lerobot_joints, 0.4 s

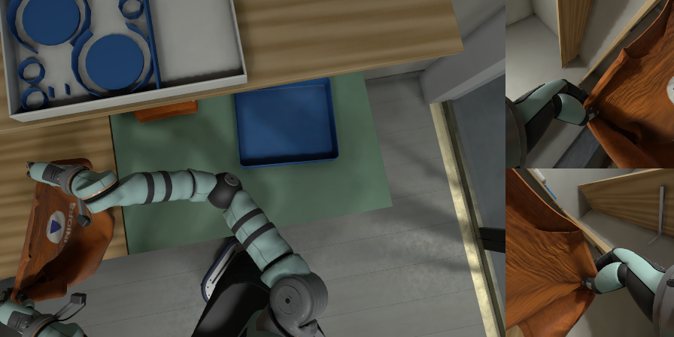R joints 63 31 -20 87 48 -76 44, 667 -132 474, 55 13 -82, 79 22 57, 0, tips 12 38 103, 19 42 105, 7 45 106. L joints 98 53 -76 116 73 -117 138, 544 116 475, 56 11 -82, -79 -24 -56, 0, tips 16 -38 102, 19 -49 106, 7 -43 104. Torso joints 361. Base. Camera 233 -335 1244, 6 -9 -99, -82 -58 0
{"right_j1.pos": 62.9, "right_j2.pos": 30.9, "right_j3.pos": -19.6, "right_j4.pos": 87.2, "right_j5.pos": 48.4, "right_j6.pos": -75.6, "right_j7.pos": 44.4, "right_grip.pos": 0, "right_thumb_x.pos": 12.0, "right_thumb_y.pos": 37.7, "right_thumb_z.pos": 102.8, "right_index_x.pos": 18.8, "right_index_y.pos": 42.3, "right_index_z.pos": 104.6, "right_middle_x.pos": 6.9, "right_middle_y.pos": 45.4, "right_middle_z.pos": 105.7, "left_j1.pos": 97.7, "left_j2.pos": 52.6, "left_j3.pos": -76.5, "left_j4.pos": 115.7, "left_j5.pos": 72.6, "left_j6.pos": -117.2, "left_j7.pos": 138.1, "left_grip.pos": 0, "left_thumb_x.pos": 15.8, "left_thumb_y.pos": -38.1, "left_thumb_z.pos": 102.2, "left_index_x.pos": 19.0, "left_index_y.pos": -48.7, "left_index_z.pos": 105.8, "left_middle_x.pos": 6.7, "left_middle_y.pos": -43.3, "left_middle_z.pos": 103.9, "t1.pos": 360.7, "forward.pos": 0.0, "left.pos": 0.0, "turn_left.pos": 0.0}

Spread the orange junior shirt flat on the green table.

{"right_j1.pos": 68.8, "right_j2.pos": 28.4, "right_j3.pos": -23.3, "right_j4.pos": 70.7, "right_j5.pos": 51.6, "right_j6.pos": -61.9, "right_j7.pos": 27.4, "right_grip.pos": 0, "right_thumb_x.pos": 17.1, "right_thumb_y.pos": 67.3, "right_thumb_z.pos": 84.1, "right_index_x.pos": 15.4, "right_index_y.pos": 21.7, "right_index_z.pos": 91.6, "right_middle_x.pos": 3.9, "right_middle_y.pos": 33.2, "right_middle_z.pos": 98.9, "left_j1.pos": 99.4, "left_j2.pos": 46.8, "left_j3.pos": -79.2, "left_j4.pos": 111.5, "left_j5.pos": 80.6, "left_j6.pos": -127.5, "left_j7.pos": 147.4, "left_grip.pos": 0, "left_thumb_x.pos": 17.6, "left_thumb_y.pos": -65.4, "left_thumb_z.pos": 85.0, "left_index_x.pos": 15.9, "left_index_y.pos": -23.6, "left_index_z.pos": 92.4, "left_middle_x.pos": 4.6, "left_middle_y.pos": -34.6, "left_middle_z.pos": 99.1, "t1.pos": 360.8, "forward.pos": 0.0, "left.pos": -0.1, "turn_left.pos": 0.0}
